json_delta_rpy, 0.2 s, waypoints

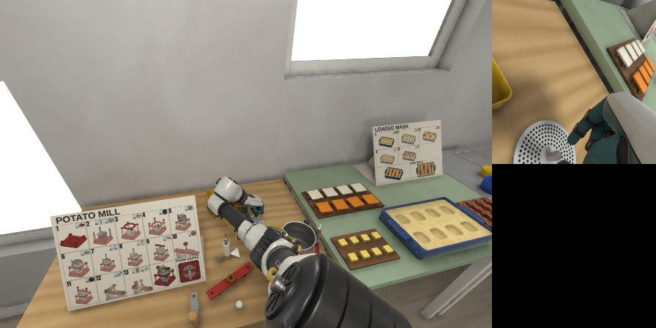R 339 -635 51, -15 7 -99, -41 -91 0, 10, tips 15 29 124, 16 65 126, 6 43 74, -10 40 66, -22 39 60. Base. Camera 38 -82 746, 43 -71 -56, -86 -52 0

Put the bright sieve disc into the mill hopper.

{"arm": {"position": {"x": -0.4, "y": 0.1, "z": -3.3}, "rotation": {"roll": -0.1, "pitch": 0.0, "yaw": 0.2}, "grip": 0.11, "thumb": {"thumb_x": 0.3, "thumb_y": -0.4, "thumb_z": 0.1}, "index": {"index_x": -0.1, "index_y": -0.1, "index_z": 0.1}, "middle": {"middle_x": -0.1, "middle_y": 0.6, "middle_z": -0.5}, "ring": {"ring_x": -0.1, "ring_y": 0.0, "ring_z": 0.1}, "little": {"little_x": 0.6, "little_y": 0.1, "little_z": -0.7}}, "base": {"forward": -0.1, "left": 0.1, "turn_left": 0.0}}
